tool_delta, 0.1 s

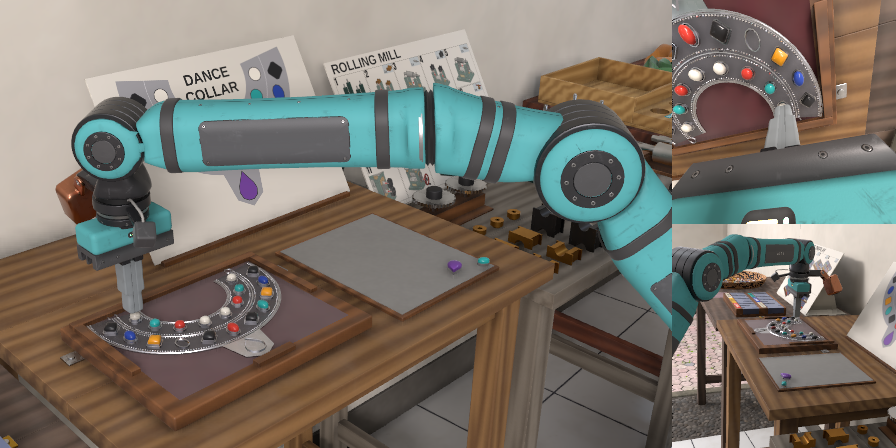R -260 577 981, 0 100 0, -73 0 -68, 0. Camera 1450, 0 43 90, 100 -1 0

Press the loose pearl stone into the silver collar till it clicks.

R501499511
